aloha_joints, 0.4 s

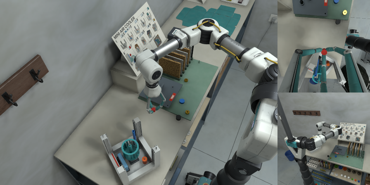R joints 91 33 -93 97 -90 88 91, 490 -60 225, 0 0 -100, -89 46 0, 16, tips 0 -13 199, 13 8 199, -13 8 199. Torso joints 492. Base. Camera 160 542 1217, 36 -52 -78, -87 -49 -7
[1.589, 0.583, -1.628, 1.692, -1.566, 1.529, 1.592, 0.09, 0.000, -0.013, 0.199, 0.013, 0.008, 0.199, -0.013, 0.008, 0.199, 0.492, 0.000, 0.000, 0.000]

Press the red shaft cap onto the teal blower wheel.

[1.609, 0.254, -1.603, 1.453, -1.537, 1.553, 1.682, 0.01, 0.000, -0.004, 0.196, 0.000, 0.000, 0.194, 0.000, 0.001, 0.194, 0.492, 0.000, 0.000, 0.000]
